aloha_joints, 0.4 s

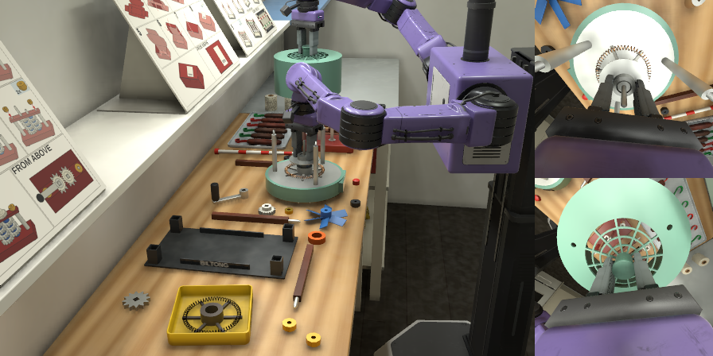R joints 148 58 54 91 68 134 -74, 470 -357 319, 0 0 -100, 79 -62 0, 35. L joints 92 18 92 91 55 114 88, 480 -6 107, 0 0 -100, 79 -61 0, 37. Torso joints 730. Base. Camera 467 1473 704, 7 -91 -41, -100 -6 -3
[1.610, 0.306, 1.611, 1.582, 0.955, 1.983, 1.535, 0.39, 2.591, 1.015, 0.944, 1.590, 1.195, 2.339, -1.293, 0.37, 0.730, 0.000, 0.000, 0.000]

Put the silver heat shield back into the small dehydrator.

[1.576, 0.308, 1.599, 1.588, 0.939, 1.951, 1.555, 0.29, 2.594, 1.014, 0.944, 1.590, 1.194, 2.341, -1.294, 0.27, 0.730, 0.000, 0.000, 0.000]
